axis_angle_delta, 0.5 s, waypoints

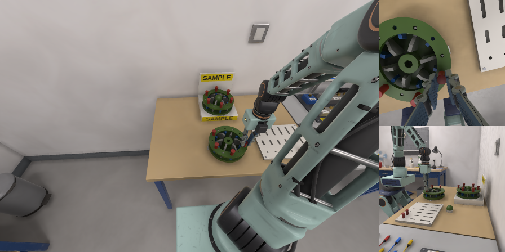R 359 -155 905, 0 0 -100, -1 -100 0, 17. Base. Camera -3 130 1462, 65 -4 -76, -6 -100 0

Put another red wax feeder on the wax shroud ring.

position: 0.0 0.0 -0.8; rotation: 0.90 -0.42 -0.10 0.9; gripper: 0.0
base: 0.0 0.0 0.0
